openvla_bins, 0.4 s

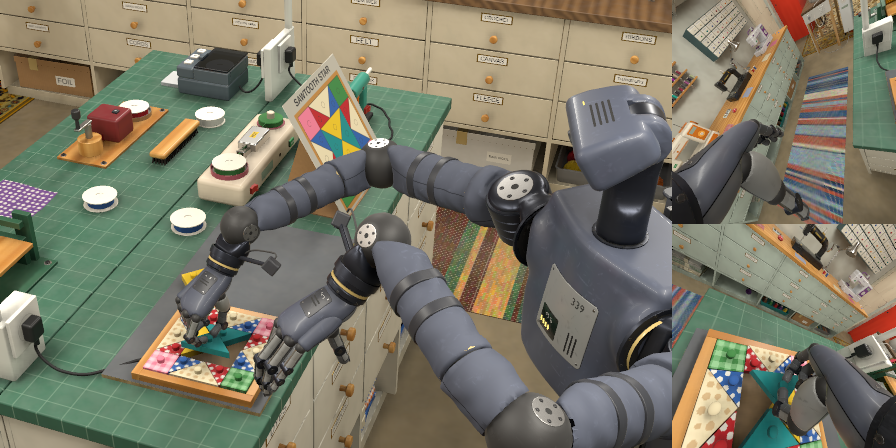R -234 213 1744, -1 83 56, -69 40 -60, 2, tips 18 34 106, 18 58 108, 7 45 63, -10 43 56, -22 41 51. L -45 196 1314, -1 83 56, 94 -19 30, 96, tips 15 12 123, 21 -106 124, 4 -106 125, -13 -107 122, -28 -104 102. Camera 2064, 1 -83 -56

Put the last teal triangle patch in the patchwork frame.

128 131 128 128 127 127 0 128 128 128 128 128 128 128 128 128 128 128 128 128 128 128 128 128 128 128 128 128 255 128 128 128 128 128 128 128 128 128 128 128 128 128 128 128
